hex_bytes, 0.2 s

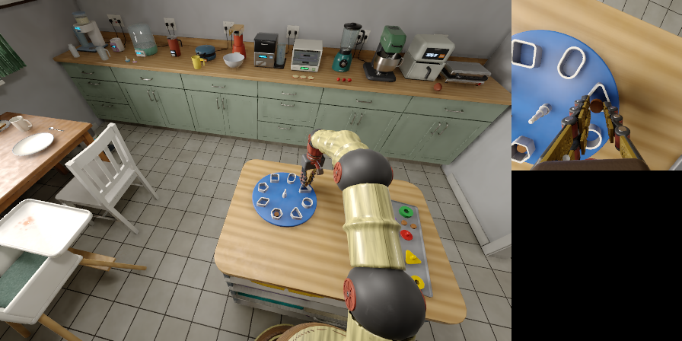R 255 827 650, 0 100 0, 98 0 21, 23. Base. Camera 915, 0 75 66, 100 0 0

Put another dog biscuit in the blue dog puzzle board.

7FC804813800800800D7D800800800
